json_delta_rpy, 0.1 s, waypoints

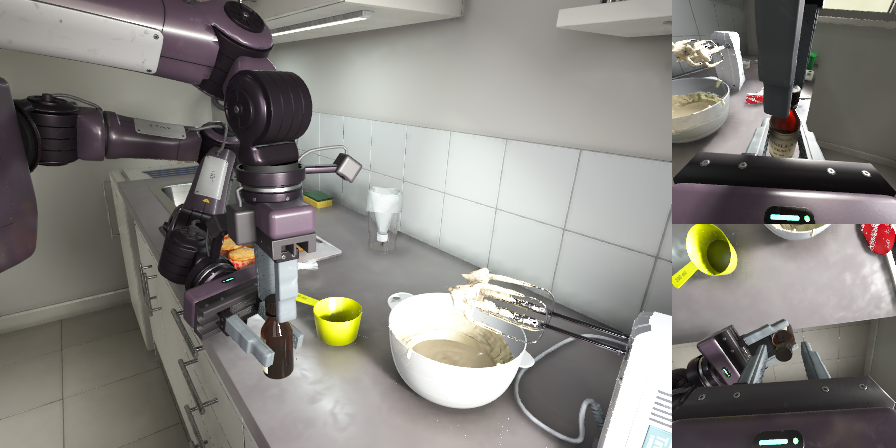R 566 9 176, 0 0 -100, 67 -74 0, 46. L 568 7 115, 84 -48 -26, -50 -87 -1, 35. Camera 716 -378 410, -20 92 -33, 98 21 1

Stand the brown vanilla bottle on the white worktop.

{"right": {"position": {"x": -0.2, "y": -0.1, "z": 11.7}}, "left": {"position": {"x": 0.2, "y": 0.0, "z": 0.1}, "rotation": {"roll": 0.2, "pitch": -0.1, "yaw": -0.1}, "grip": 0.23}}
